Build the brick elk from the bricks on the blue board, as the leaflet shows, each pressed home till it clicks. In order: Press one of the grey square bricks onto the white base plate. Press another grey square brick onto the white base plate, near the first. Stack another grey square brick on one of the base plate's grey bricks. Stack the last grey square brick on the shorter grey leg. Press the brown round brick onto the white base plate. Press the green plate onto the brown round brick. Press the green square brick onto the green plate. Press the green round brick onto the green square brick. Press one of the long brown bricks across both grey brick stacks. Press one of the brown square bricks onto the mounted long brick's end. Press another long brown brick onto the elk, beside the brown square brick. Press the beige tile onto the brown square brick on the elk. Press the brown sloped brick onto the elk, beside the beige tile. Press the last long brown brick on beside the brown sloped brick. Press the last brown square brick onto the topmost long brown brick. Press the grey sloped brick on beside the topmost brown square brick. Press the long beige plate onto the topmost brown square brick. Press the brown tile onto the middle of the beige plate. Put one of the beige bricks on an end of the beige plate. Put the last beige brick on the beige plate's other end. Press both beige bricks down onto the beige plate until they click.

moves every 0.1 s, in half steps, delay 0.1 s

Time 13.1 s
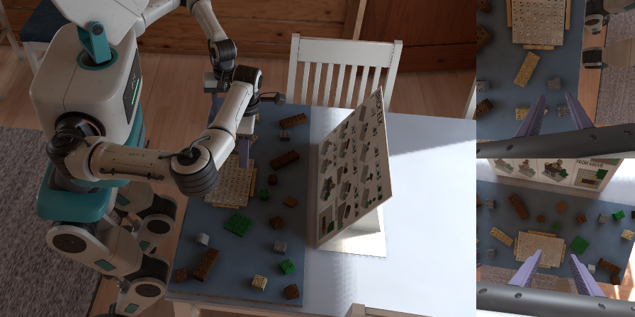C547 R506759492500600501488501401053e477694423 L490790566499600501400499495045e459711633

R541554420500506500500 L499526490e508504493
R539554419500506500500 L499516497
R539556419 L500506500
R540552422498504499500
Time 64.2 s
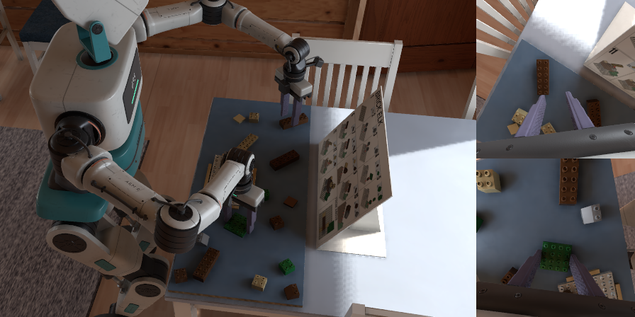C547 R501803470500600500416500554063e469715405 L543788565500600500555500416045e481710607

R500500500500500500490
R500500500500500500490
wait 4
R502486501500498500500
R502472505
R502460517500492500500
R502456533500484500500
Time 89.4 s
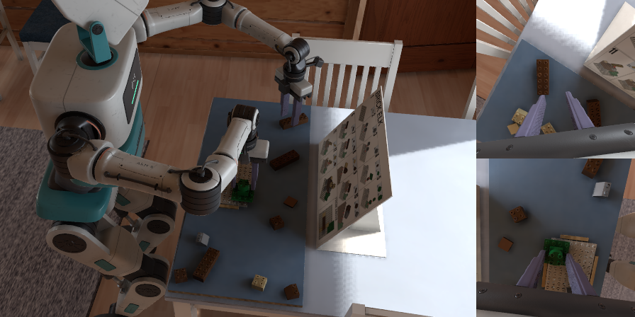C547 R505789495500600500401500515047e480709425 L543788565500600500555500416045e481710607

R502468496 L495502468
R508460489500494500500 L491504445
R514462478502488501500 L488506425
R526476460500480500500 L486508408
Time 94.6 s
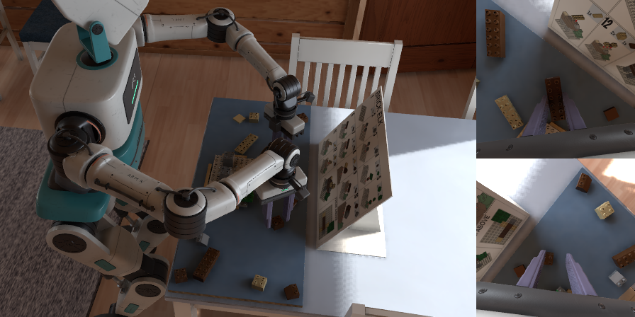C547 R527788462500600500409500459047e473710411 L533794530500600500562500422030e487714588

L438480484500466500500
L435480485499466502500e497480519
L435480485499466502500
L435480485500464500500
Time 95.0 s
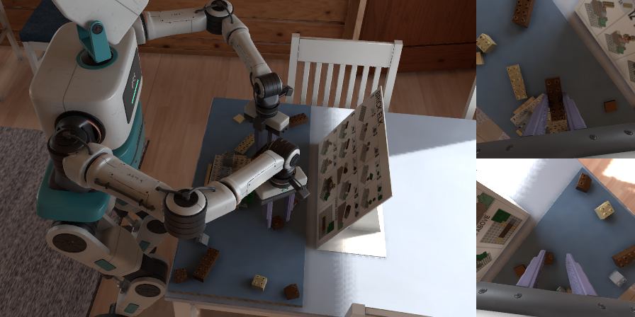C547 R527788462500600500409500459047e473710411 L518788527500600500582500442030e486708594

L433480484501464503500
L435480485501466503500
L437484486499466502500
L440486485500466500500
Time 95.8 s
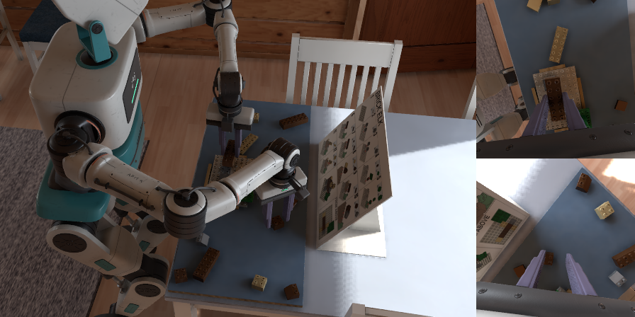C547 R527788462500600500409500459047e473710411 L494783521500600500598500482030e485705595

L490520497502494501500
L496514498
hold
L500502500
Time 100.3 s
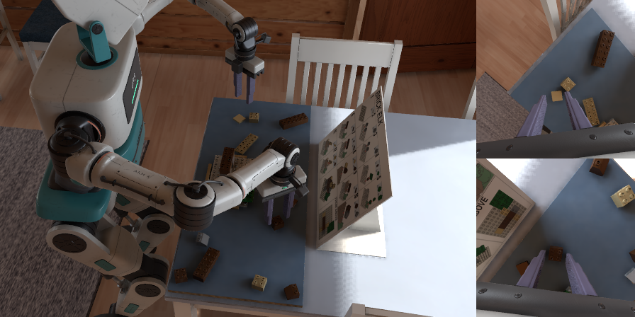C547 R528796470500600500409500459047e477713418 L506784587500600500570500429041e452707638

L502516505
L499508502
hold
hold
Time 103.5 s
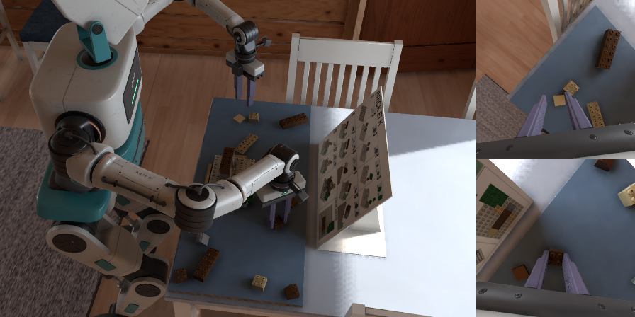C547 R528800470500600500409500458031e477716418 L506788588500600500570500428041e452708639

R479444534500510500500
R467440553500516500500
R459442567502520501500
R457444575502520501500
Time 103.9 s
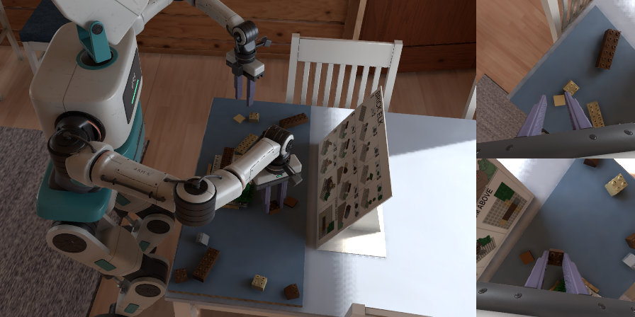C547 R523787480501600500406500467031e478709421 L506788588500600500570500428041e452708639

R454450577499522502500
R451466582499524502500
R449484586500524500500
R448494588502524501500
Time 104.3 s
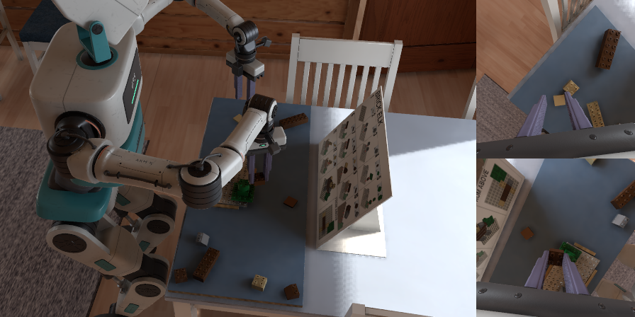C547 R512778497500600499401500483031e482705431 L506788588500600500570500428041e452708639

R448496588502526501500
R448498588502526501500
R450498584500524500500
R457500575500522500500e505494562
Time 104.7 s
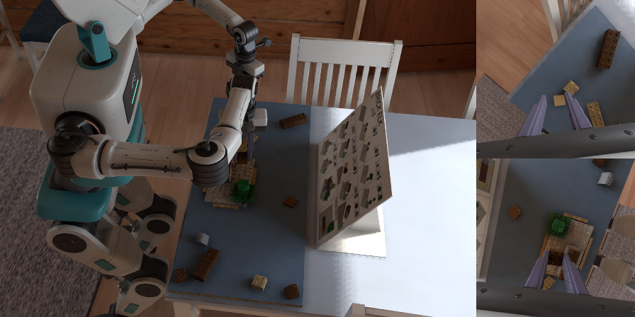C547 R502777514500600500400500500031e484705441 L506788588500600500570500428041e452708639

R464504562502518501500e502494551
R475516541502512501500
R489524521
R495522509501502498500
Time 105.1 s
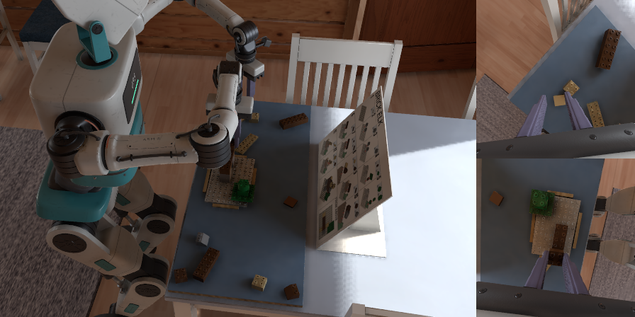C547 R494779527500600500401500513031e485704453 L506788588500600500570500428041e452708639

R498516504
hold
hold
hold
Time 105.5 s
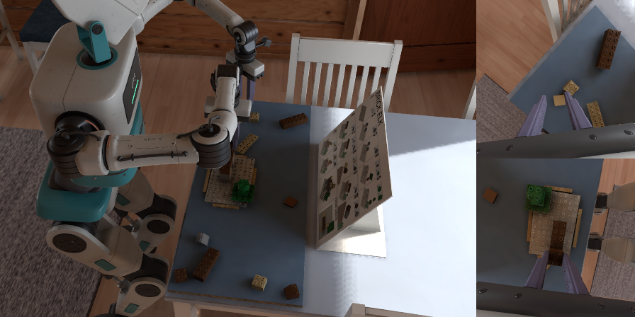C547 R493782528500600500401500514031e485706454 L506788588500600500570500428041e452708639

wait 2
R500504500
R502508501499502502500
R502510501
R500508500
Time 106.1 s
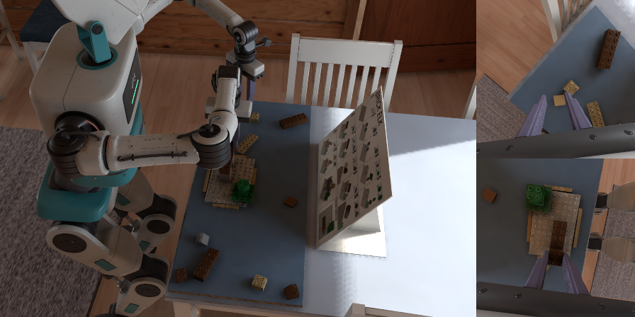C547 R494784529499600500401499515031e485707455 L506788588500600500570500428041e452708639

R500506500
R500506500
R500508500
R500512500
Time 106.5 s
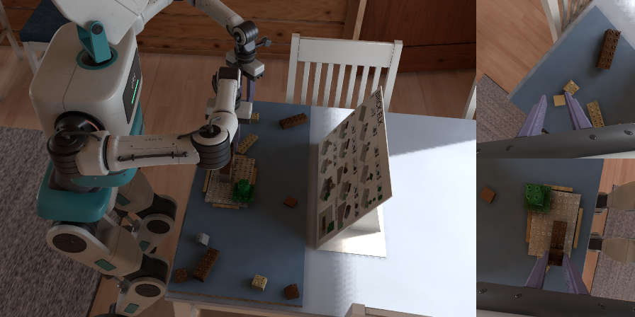C547 R494785528500600500401500515031e485707455 L506788588500600500570500428041e452708639

R500516500
R500520500
hold
R500516500
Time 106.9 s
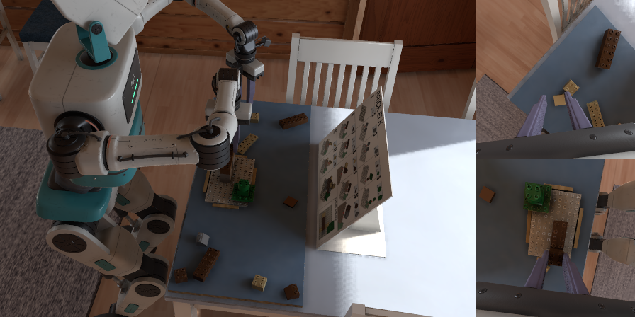C547 R494785528500600500401500515031e485708455 L506788588500600500570500428041e452708639

hold
hold
R500508500
R500502500500500500515
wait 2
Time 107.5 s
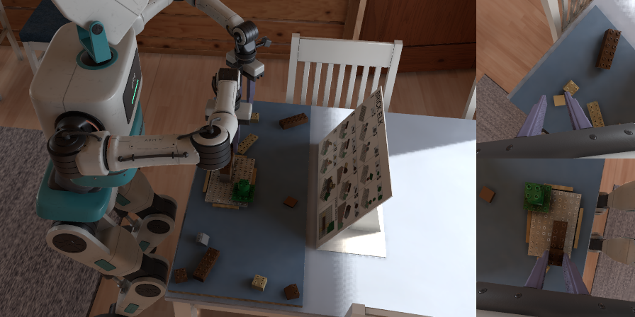C547 R494785528500600500401500515031e485708455 L506788588500600500570500428041e452708639

R500500500
hold
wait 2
R500486500
R499470497
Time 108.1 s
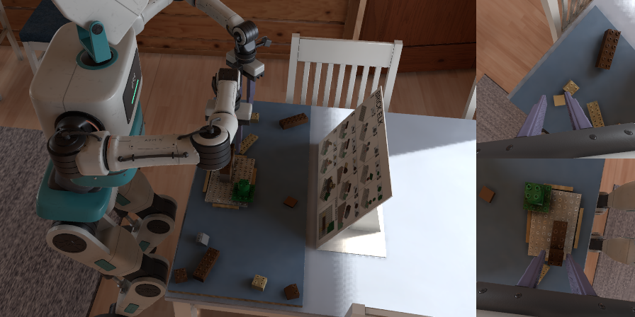C547 R494785528500600500401500515046e485707455 L506788588500600500570500428041e452708639

R498462487500502500500
R496462473
R494476449500504500500
R491494425500508500500
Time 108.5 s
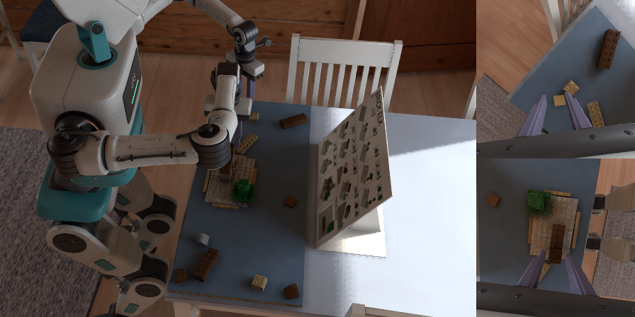C547 R493777524500600500401500516046e484703448 L506788588500600500570500428041e452708639

R486506408500510500500
R484512400500510500500
R485516398499510502500
R485516398499510502500
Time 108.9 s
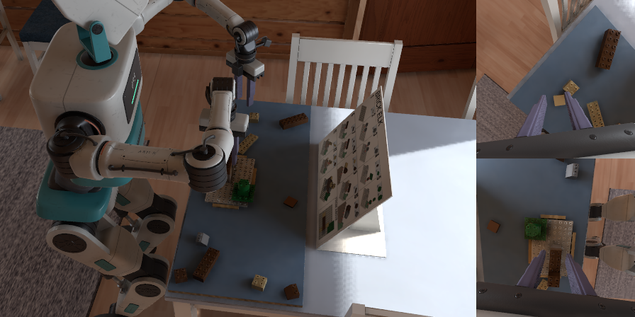C547 R491778507501600501403501522046e482703432 L506788588500600500570500428041e452708639

R485516398499510502500
R485516398499510502500
R485518398497510501500
R485520398497510501500e439504419
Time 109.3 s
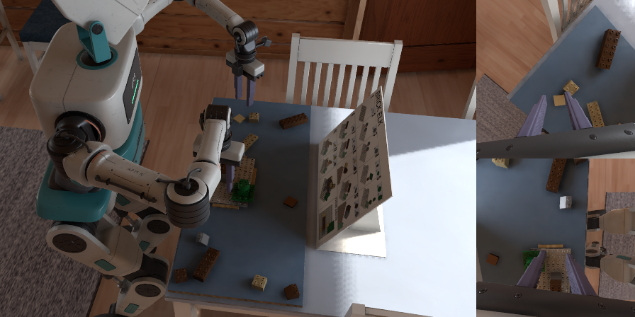C547 R487782482500600501405500531046e470706406 L506788588500600500570500428041e452708639

R485520398499510502500e428502418
R486518399500510500500
R486518399498510499500
R485518401497510501500
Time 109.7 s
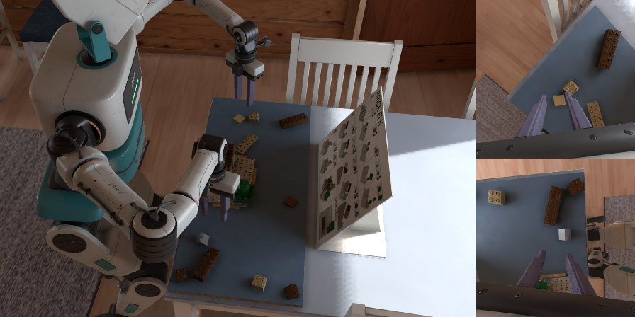C547 R484787459500600501407500538046e452707389 L506788588500600500570500428041e452708639

R487520411499508502500
R488522425500506500500
R493526451498506499500
R497530476
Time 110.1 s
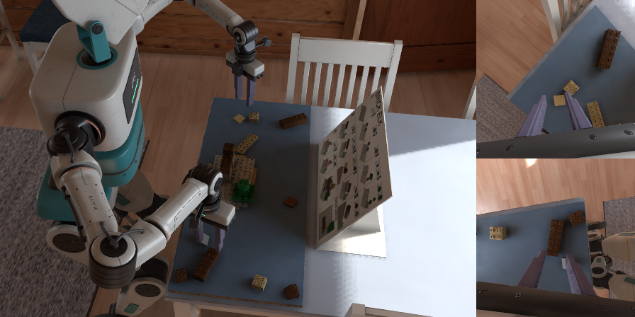C547 R481791441500600501410500543046e438710380 L506788588500600500570500428041e452708639

R500524491
R500514496
R498508499
R500502500
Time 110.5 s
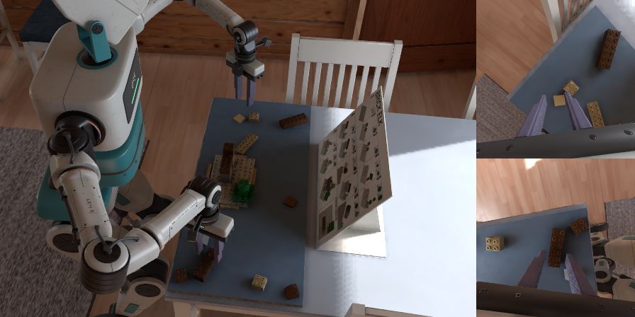C547 R481796439500600500410500544046e437711380 L506788588500600500570500428041e452708639

R502500501
hold
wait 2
R502502501
R503506504
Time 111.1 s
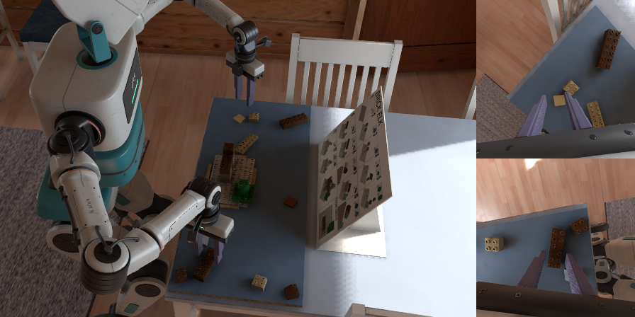C547 R481796439500600500410500544046e438711380 L506788588500600500570500428041e452708639

R503510504
R502510501
R500510500
R500512500500498500500
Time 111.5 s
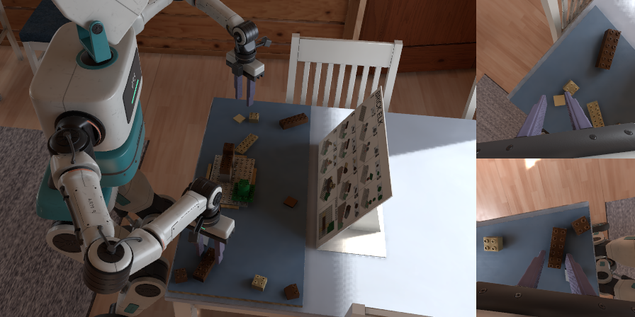C547 R481798440500600500410500544046e439712381 L506788588500600500570500428041e452708639

R500512500
R500510500
R500508500
R500508500
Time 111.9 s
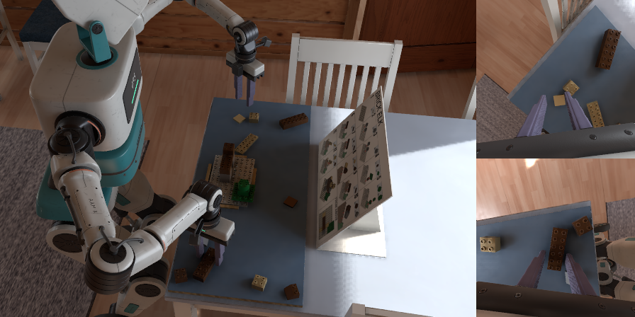C547 R481800440500600500410500543046e439712381 L506788588500600500570500428041e452708639

R500506500
R500504500
hold
hold
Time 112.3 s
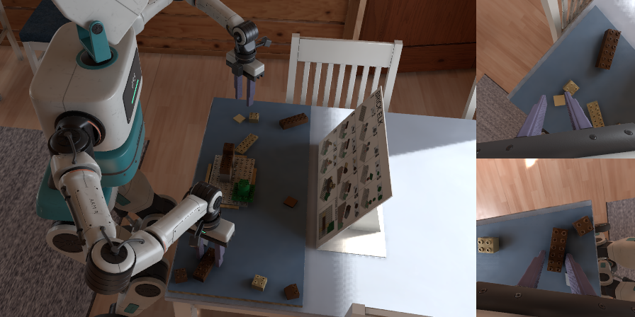C547 R481801440500600500410500543046e439713381 L506788588500600500570500428041e452708639

R500500500500500500460
R500500500500500500460
R500500500500500500460
R500500500500500500460
hold
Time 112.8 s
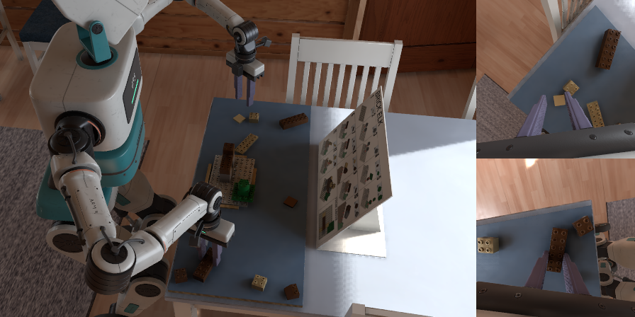C547 R481801440500600500410500543031e439713381 L506788588500600500570500428041e452708639

hold
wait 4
R500486500
R500470504
R502456517e512482504
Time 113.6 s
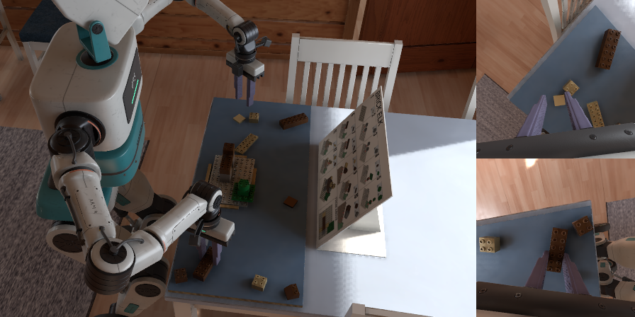C547 R481799440500600500410500543031e439712381 L506788588500600500570500428041e452708639

R506450535500496500500e527480513
R509458564499492502500e555484528
R511470585499490502500e578484545
R514478596500488500500 L500502500
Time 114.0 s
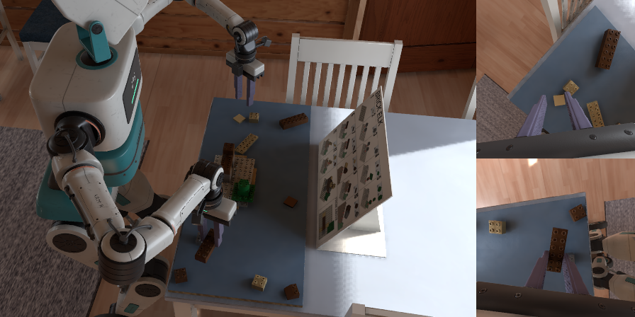C547 R483790450500600500408500540031e445709384 L506788588500600500570500428041e452708639

R515478602502488501500
R513476602502490501500
R514476601501490498500
R515478602501488498500e564482583
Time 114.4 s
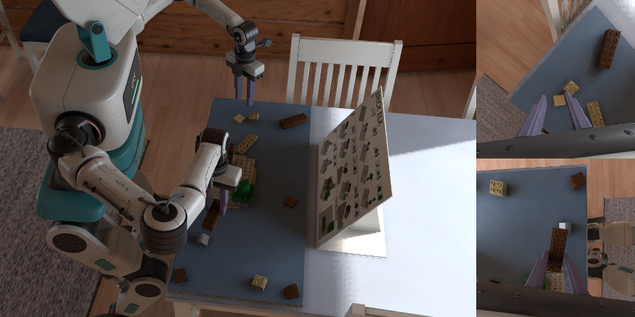C547 R486785472500600499405500532031e464706399 L506788588500600500570500428041e452708639

R514478603502488501500 Le501494498
R515476602502488501500
R514476601503488499500
R512478595501490498500
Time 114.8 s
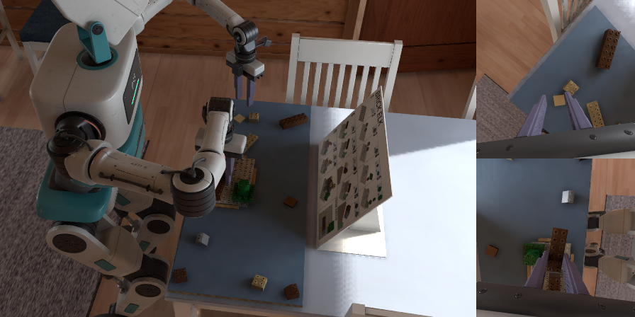C547 R489780495499600499403499523031e477703419 L506788588500600500570500428041e452707639

R512480591501490498500
R512490575501492498500
R509502555503494499500
R505518532502496501500
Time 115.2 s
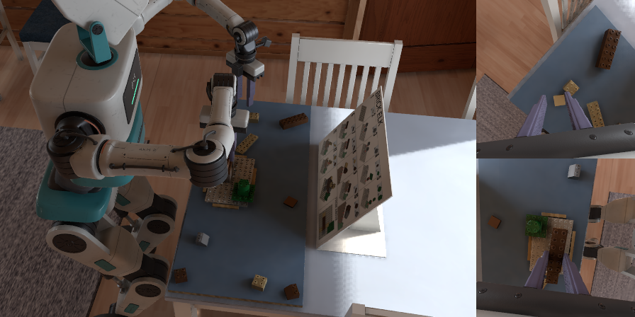C547 R491777513500600499401500517031e483702437 L506788588500600500570500428041e452707638

R503528515
R502526505
R499516502501500498500
R500508500
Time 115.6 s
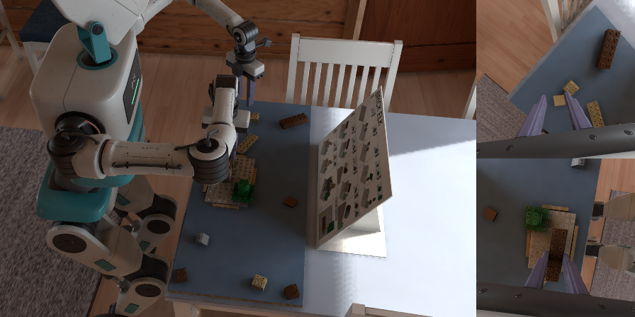C547 R492782516500600500401500515031e484705442 L506788588500600500570500428041e452707639

hold
hold
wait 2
R501504503500498500500
R502506505
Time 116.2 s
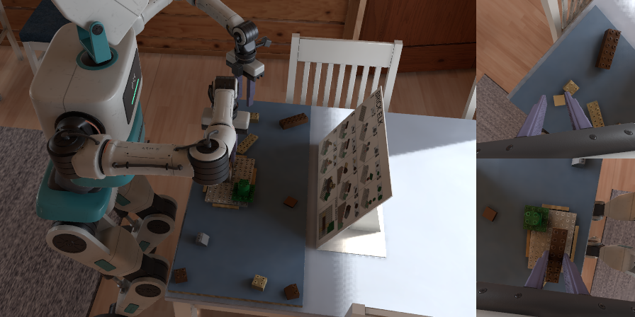C547 R492782516500600500401500515031e484705442 L506788588500600500570500428041e452707639

R501508503
R500506500
R500504500
R499502502
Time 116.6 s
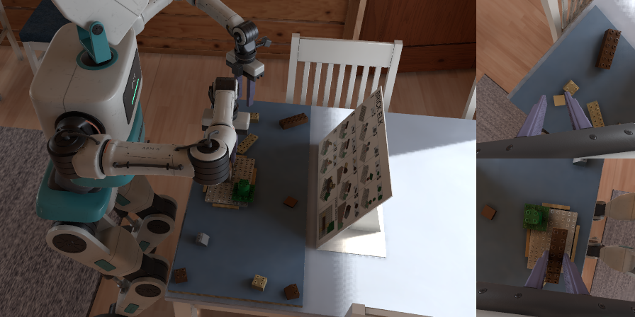C547 R492784517500600500401500515031e484706442 L506788588500600500570500428041e452707639

R501502503
hold
R500502500
R500504500
